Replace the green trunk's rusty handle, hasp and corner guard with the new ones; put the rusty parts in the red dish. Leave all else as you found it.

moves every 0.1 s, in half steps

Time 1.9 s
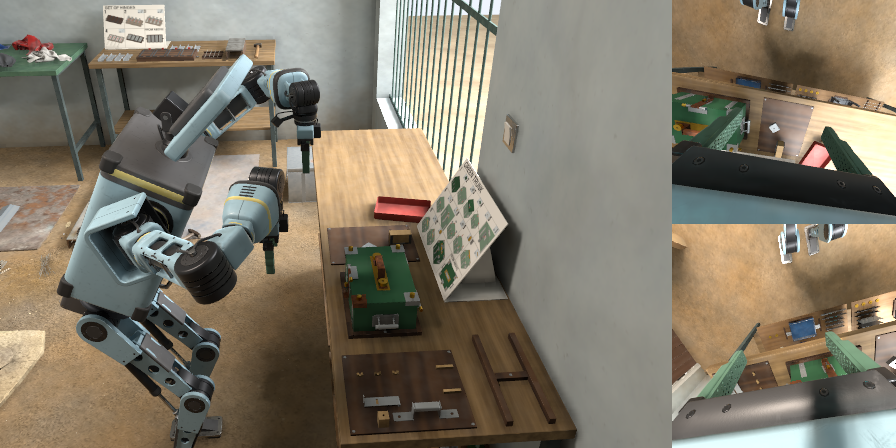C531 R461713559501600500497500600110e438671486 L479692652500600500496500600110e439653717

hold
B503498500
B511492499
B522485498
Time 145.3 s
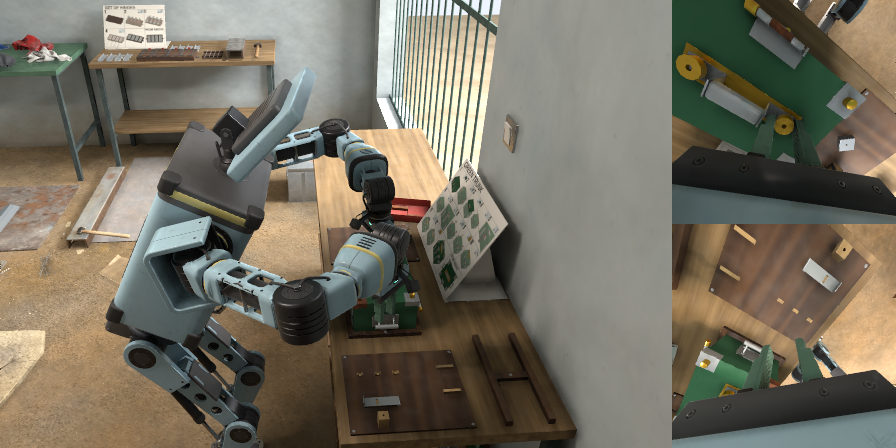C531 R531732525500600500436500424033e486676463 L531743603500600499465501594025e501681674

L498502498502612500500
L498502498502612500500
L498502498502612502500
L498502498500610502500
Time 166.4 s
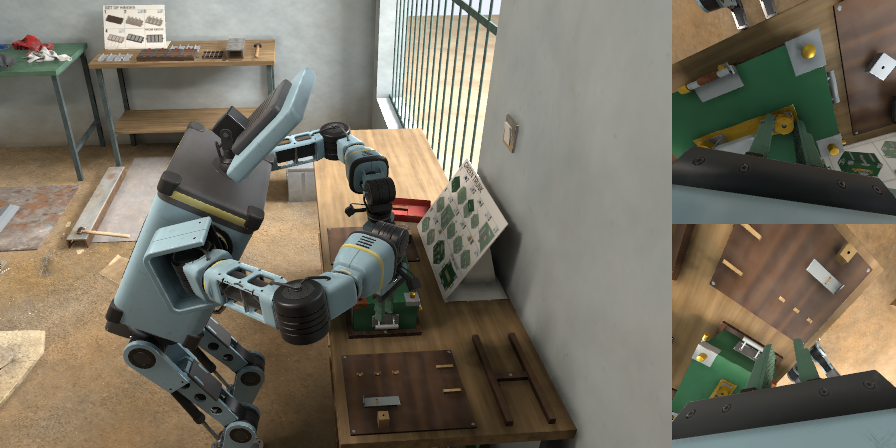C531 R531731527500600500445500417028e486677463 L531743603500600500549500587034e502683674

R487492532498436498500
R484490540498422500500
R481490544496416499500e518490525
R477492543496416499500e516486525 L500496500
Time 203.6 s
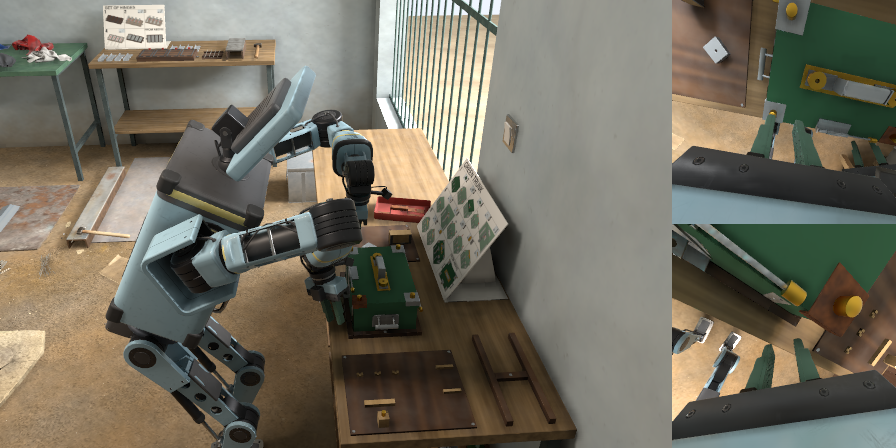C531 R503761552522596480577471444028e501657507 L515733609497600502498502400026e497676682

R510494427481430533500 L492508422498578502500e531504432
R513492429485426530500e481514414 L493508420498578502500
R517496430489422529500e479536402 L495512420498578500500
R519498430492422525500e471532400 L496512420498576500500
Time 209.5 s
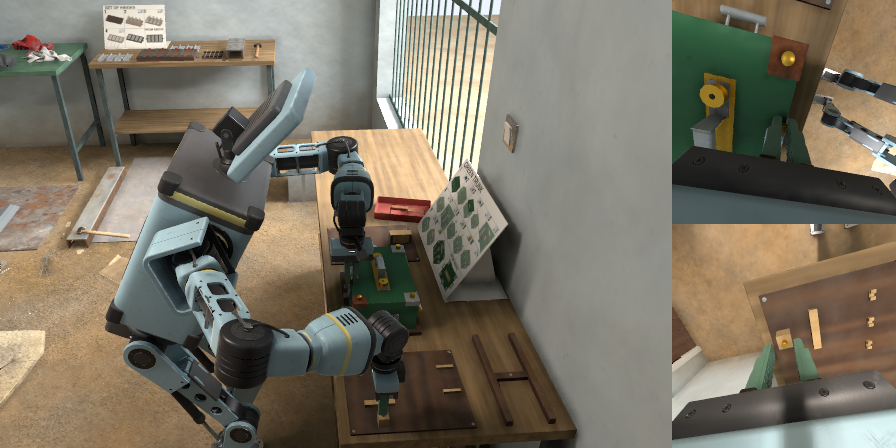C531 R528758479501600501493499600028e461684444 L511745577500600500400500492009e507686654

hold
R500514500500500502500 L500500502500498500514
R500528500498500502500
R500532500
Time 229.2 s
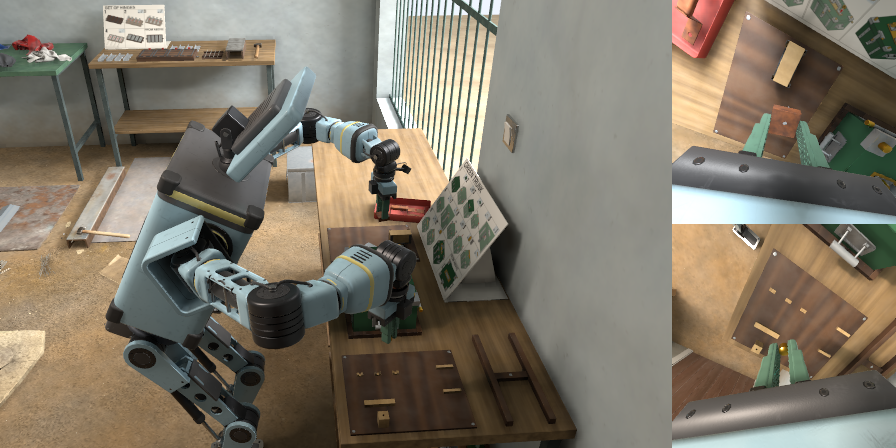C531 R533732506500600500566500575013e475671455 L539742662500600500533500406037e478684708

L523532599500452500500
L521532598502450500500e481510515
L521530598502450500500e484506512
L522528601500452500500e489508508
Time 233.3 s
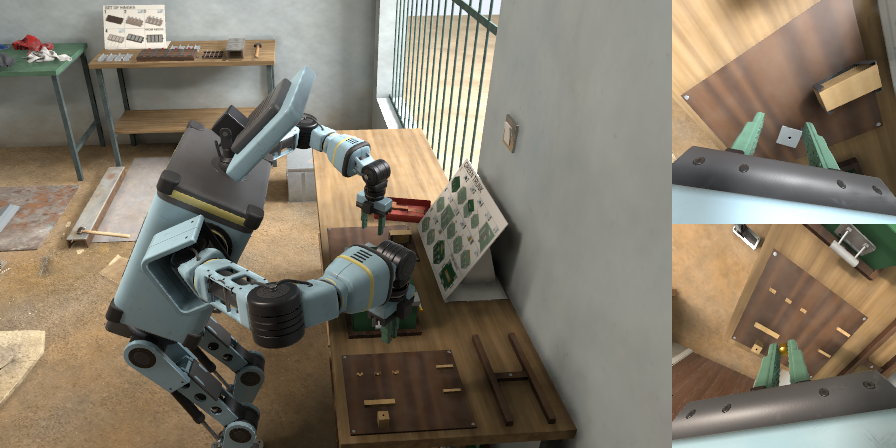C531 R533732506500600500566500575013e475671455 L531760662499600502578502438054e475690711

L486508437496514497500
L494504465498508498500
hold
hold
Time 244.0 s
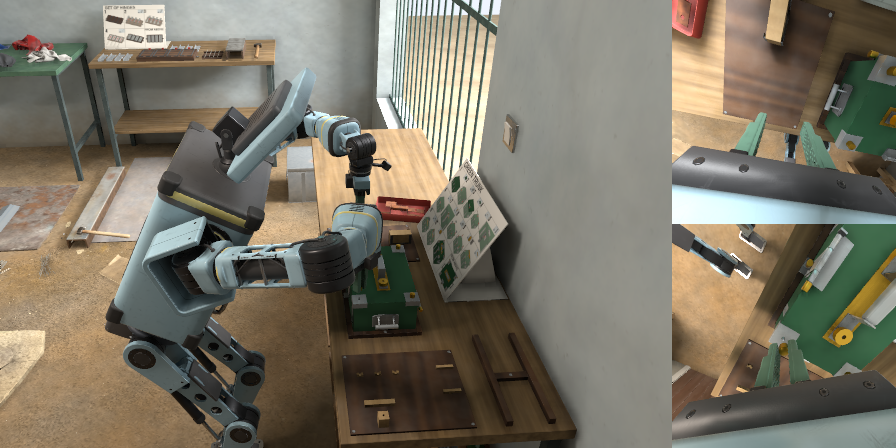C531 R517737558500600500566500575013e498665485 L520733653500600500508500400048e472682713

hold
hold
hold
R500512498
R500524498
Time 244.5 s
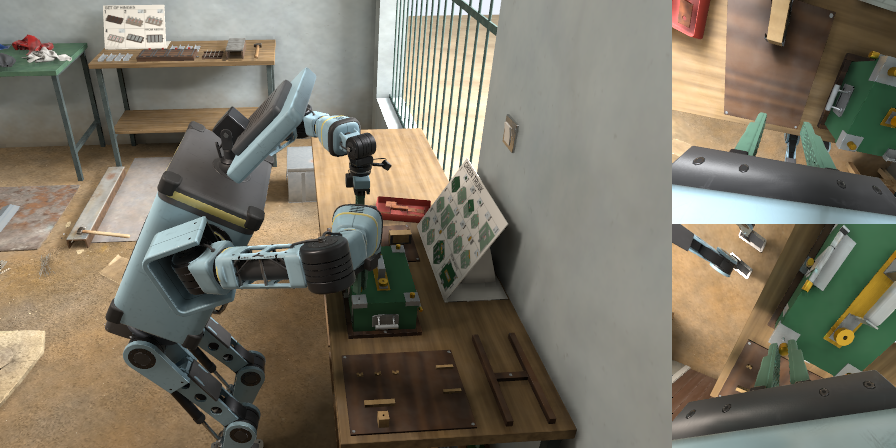C531 R517738558500600500566500575013e498666485 L520733653500600500508500400048e472682713

R498526498
R500518500
R500510500
hold
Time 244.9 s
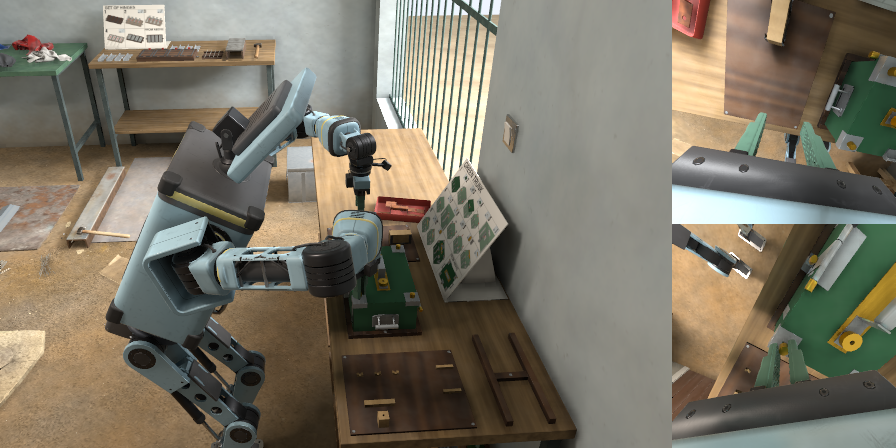C531 R517742558500600500566500575013e499668485 L520733653500600500508500400048e472682713

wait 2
R500502500
R500506500
R500510500
R500510500
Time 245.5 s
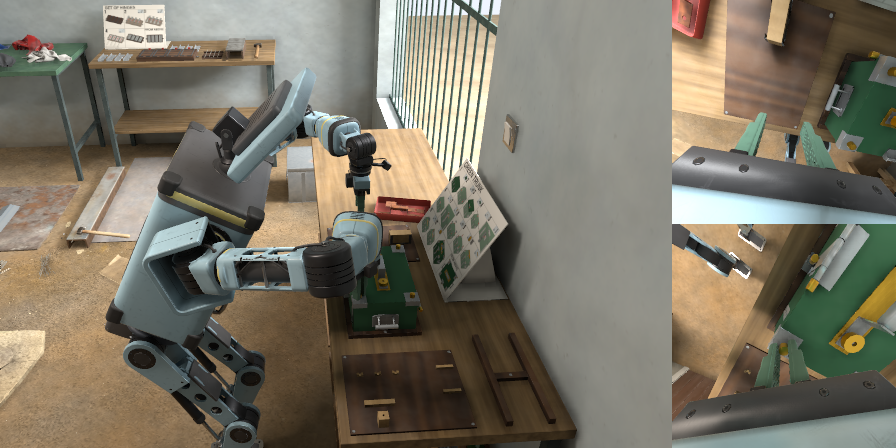C531 R517743558500600500566500575013e499669485 L520733653500600500508500400048e472682713

R500510500
R500510500
R500510500
R500512500
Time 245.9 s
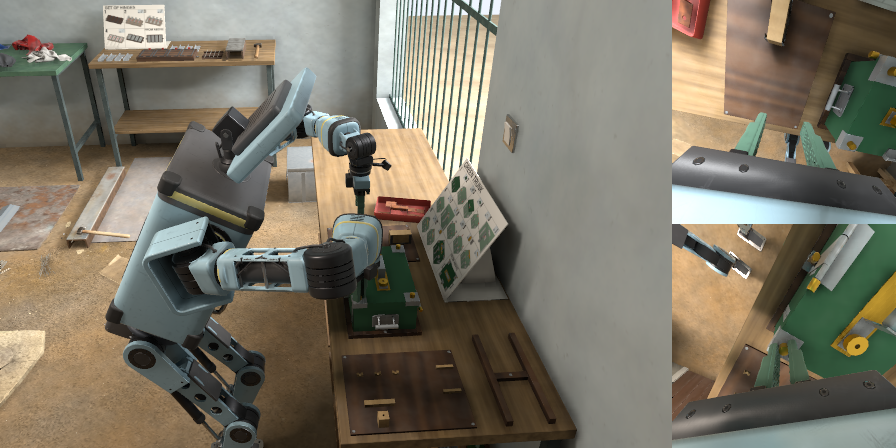C531 R517744558501600500566499575013e499669486 L520732653501600500508500400048e472682713

R500514500
hold
R502500500
hold
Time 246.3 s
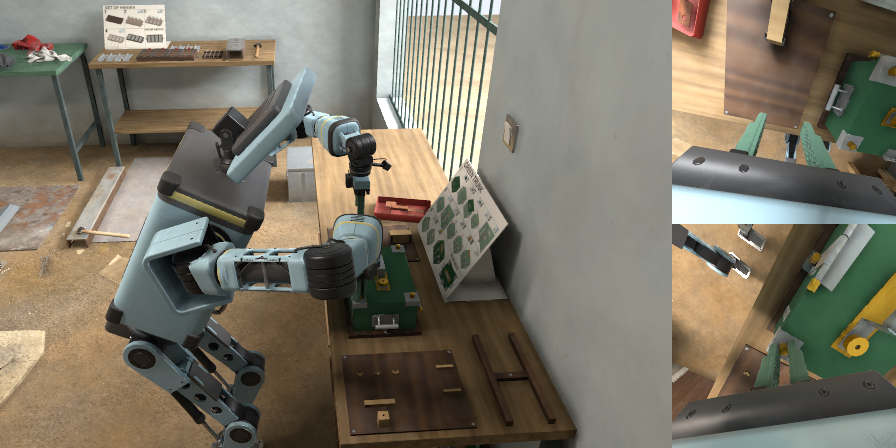C531 R517745558500600500566500575013e499670486 L520733653500600500508500400048e472682713

hold
R500500500
hold
hold
hold
R500498500
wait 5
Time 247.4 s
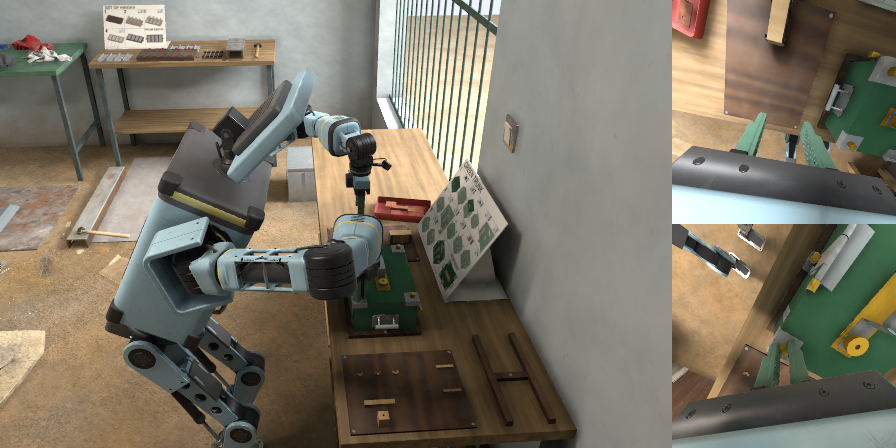C531 R517745558500600500566500575013e499670486 L520733653500600500508500400048e472682713

R500498500500500500517 L500500500500500500540
L500500500500500500540
L500500500500500500540
L500500500500500500540
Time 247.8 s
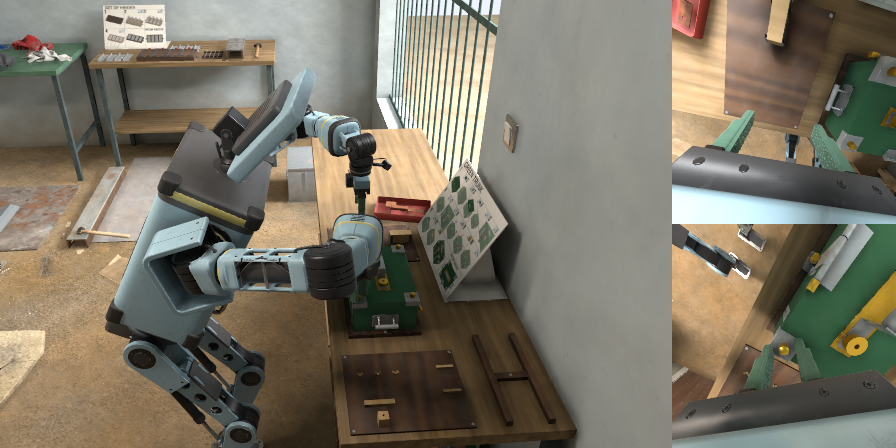C531 R517744558500600500566500575030e499670486 L520733653500600500508500400087e472682713

L500500500500500500530
hold
hold
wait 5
R500484498
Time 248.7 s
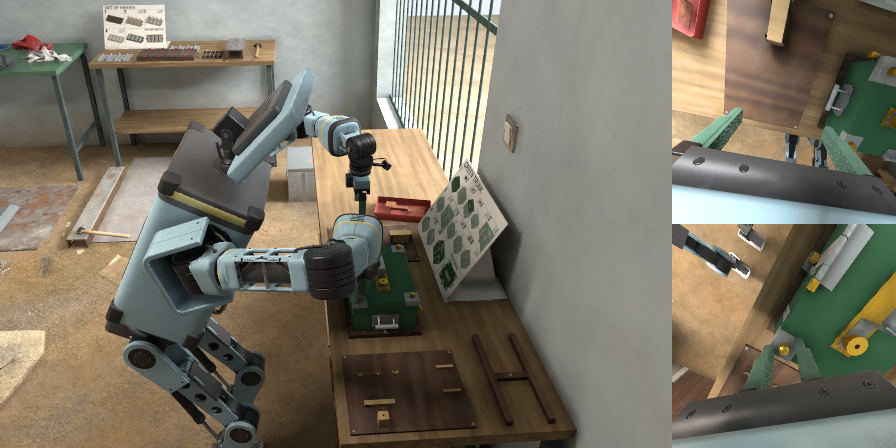C531 R517744558500600500566500575030e499670486 L520733653500600500508500400110e472682713

R501460492
R503444468500500500540
R506446434500500500540
R509454408500500500540e449486425
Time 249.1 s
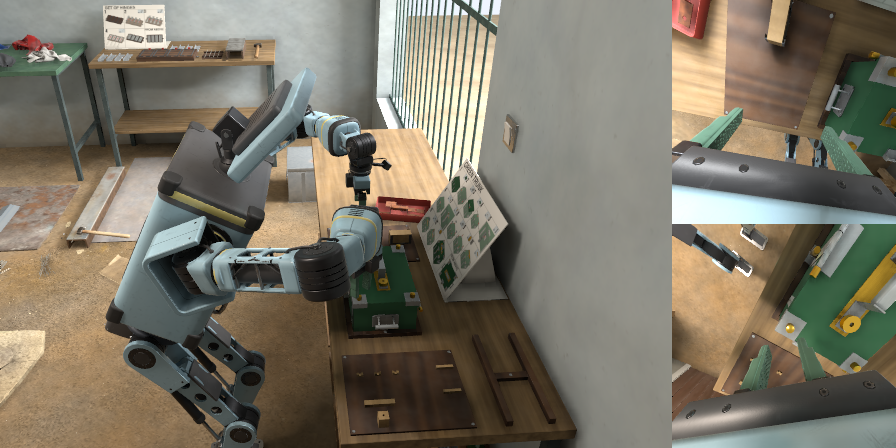C531 R518734551501600500566499575044e494666478 L520733653501600500508500400110e472682713

R508460400500500500540e442490422
R508466412500500500540
R506474434500500502538
R505482458
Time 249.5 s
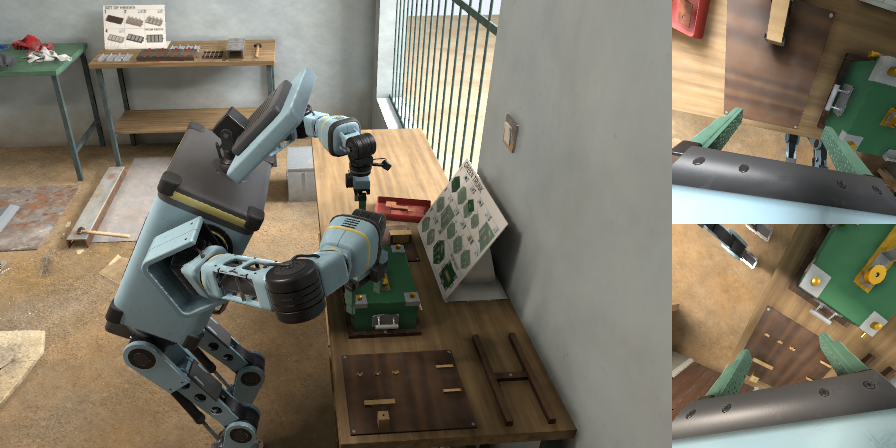C531 R520726532500600501566499575101e483666464 L520733653501600500508500400110e472682713

R501492482498500500500
R501498496
hold
hold
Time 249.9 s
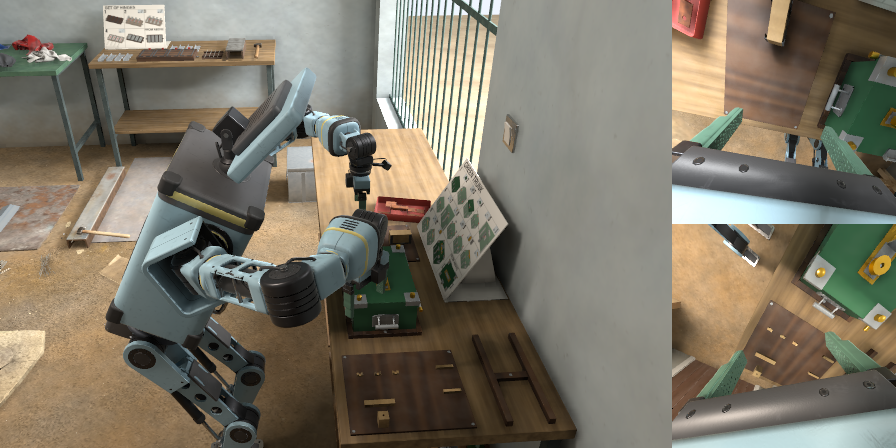C531 R520725530500600500566499575110e482666462 L520733653500600500508500400110e472682713

hold
hold
hold
hold
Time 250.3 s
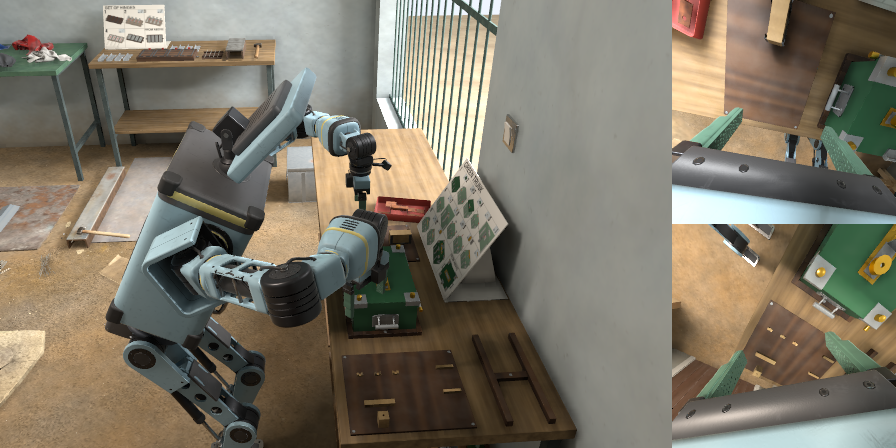C531 R520725530500600500566500575110e482666462 L520733653501600500508500400110e472682713

hold
hold
hold
hold
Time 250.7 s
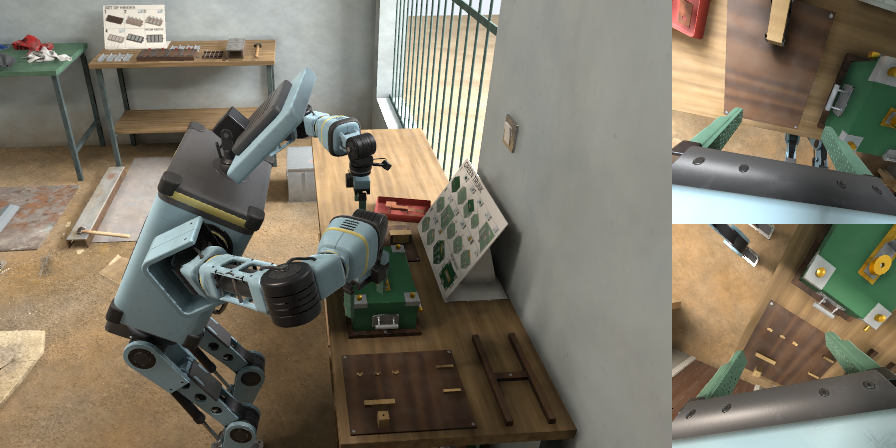C531 R520725530500600500566500575110e482666462 L520733653501600500508500400110e472682713

done
